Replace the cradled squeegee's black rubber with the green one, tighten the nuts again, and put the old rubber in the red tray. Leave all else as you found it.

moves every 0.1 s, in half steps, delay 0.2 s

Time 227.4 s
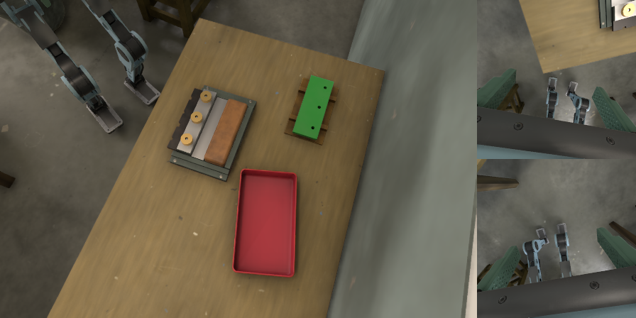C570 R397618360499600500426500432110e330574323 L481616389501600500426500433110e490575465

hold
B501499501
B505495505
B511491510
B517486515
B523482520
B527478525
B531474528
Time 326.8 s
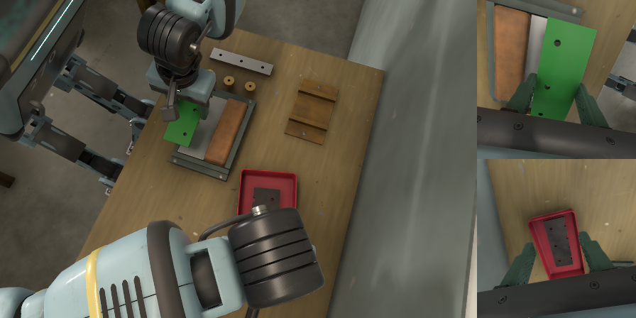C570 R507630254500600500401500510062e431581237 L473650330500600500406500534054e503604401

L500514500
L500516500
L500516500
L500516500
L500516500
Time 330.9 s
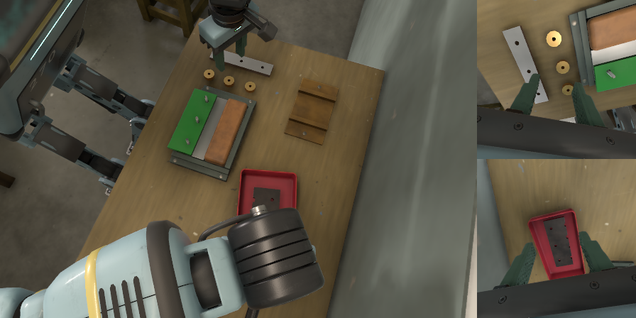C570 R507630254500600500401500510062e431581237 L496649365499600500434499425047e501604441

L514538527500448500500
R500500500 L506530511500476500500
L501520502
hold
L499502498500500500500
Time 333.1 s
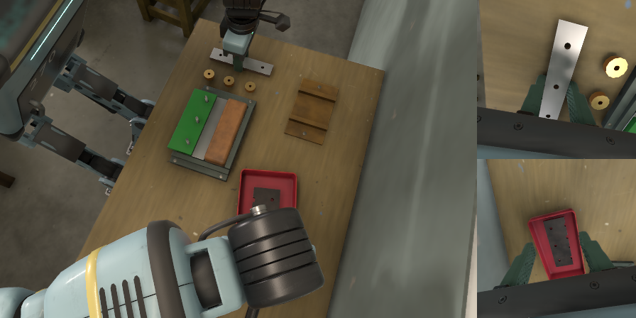C570 R507630254500600500401500510062e431581237 L500665372500600500466500406030e498611449

hold
L500490500
L500474500
L499450496500518500500
L494426489500552500500
L485424471500576500500
L472440446500582500500e521468440
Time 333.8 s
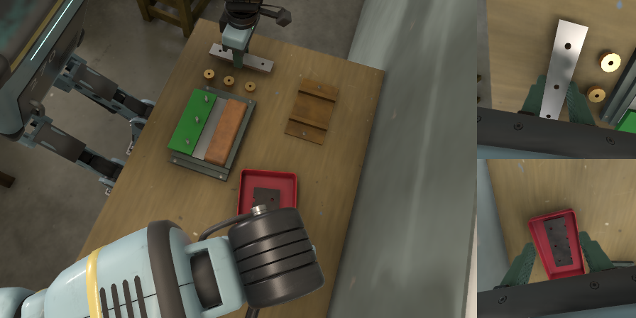C570 R507630254500600500401500510062e431581237 L500658371500600500456500410030e499607448

L460462424500582500500e525476419
L454480417500582500500e522488406
L451494413500582500500e518498407
L453498412498584501500e511498404
L454502414498582501500
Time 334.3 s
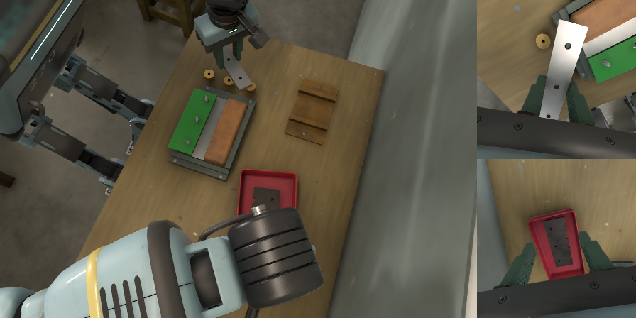C570 R507630254500600500401500510062e431581237 L489646351500600500403500474030e504602426

L454504417498582501500
L460510427499564498500
L467518442499530498500
L478522463
L492524483
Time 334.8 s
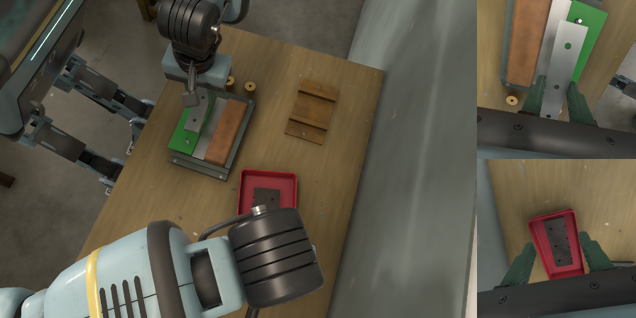C570 R506630254500600500401500510062e431581237 L478648332500600501406500533030e503603403

L499518496
L500508500
hold
hold
L498502501
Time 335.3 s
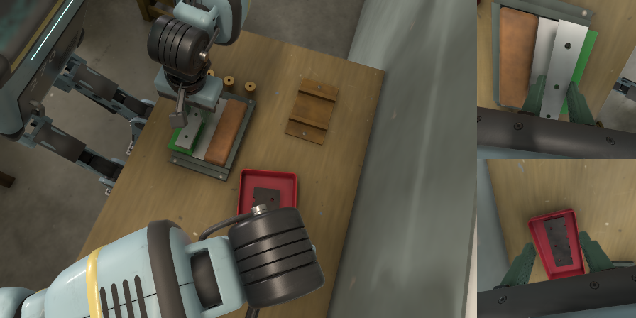C570 R506630254500600500401500510062e431581237 L476652329500600500406500534030e503606401

L498504501
L498506501
L498508501
L500510500
L500510500
L500508500
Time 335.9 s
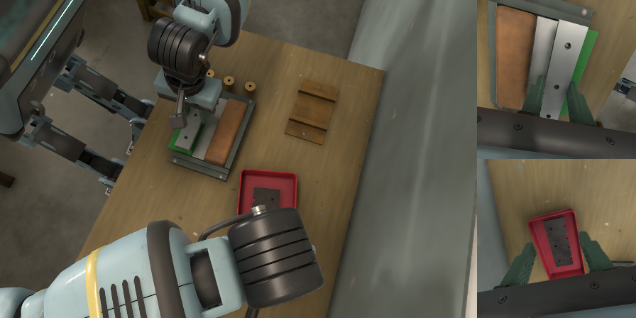C570 R506630254500600500401500510062e431581237 L476654329500600500406500534030e503607401

hold
hold
hold
L501508502
L501516502
L500518500
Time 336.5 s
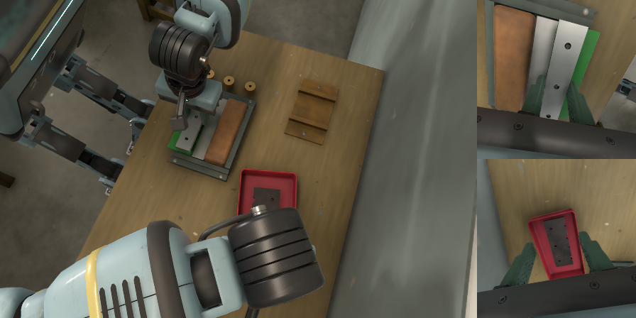C570 R506630254500600500401500510062e431581237 L476656329500600500406500534030e503608401

L500514500
L500508500
hold
hold
L500502500498500501514
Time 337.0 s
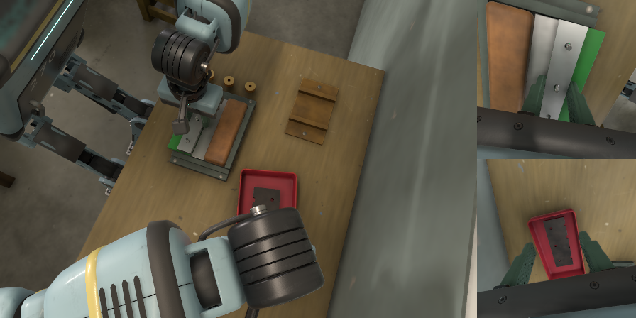C570 R506630254500600500401500510062e431581237 L476659329500600501406500534030e503610401

hold
hold
hold
L499490498e500486497
L499472498
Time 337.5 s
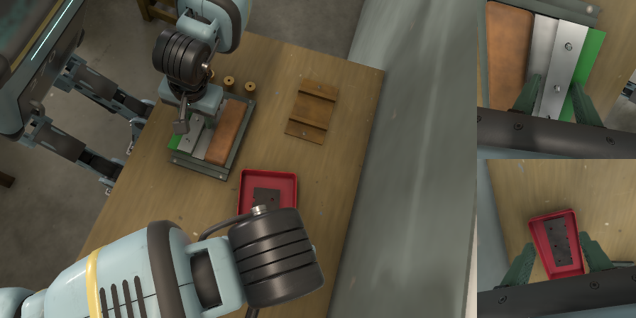C570 R507630254500600500401500510062e431581237 L476659329500600500406500534044e503610402

L507456512
L522452537
L537460560
L547480578
L552498587500502500496
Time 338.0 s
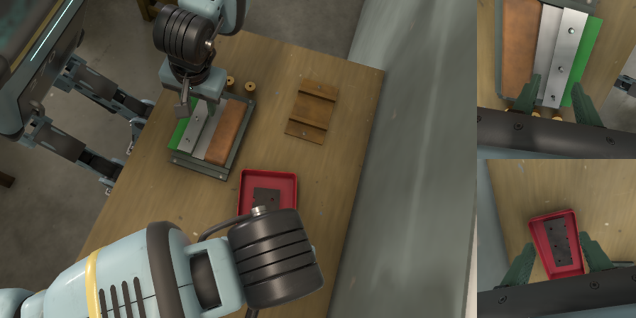C570 R506630254500600500401500510062e431581237 L480649336500600500406500534044e504604409

L550510585
L542524572e491508579
L530538550
L518542529
L506536511
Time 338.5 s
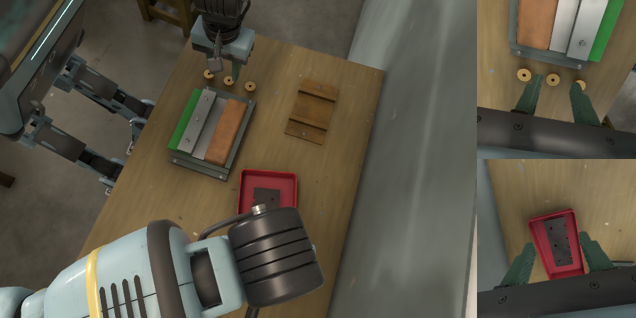C570 R506630254500600500401500510062e431581237 L492653356500600499406500534040e503607433

L500522503
L499508498
hold
hold
hold
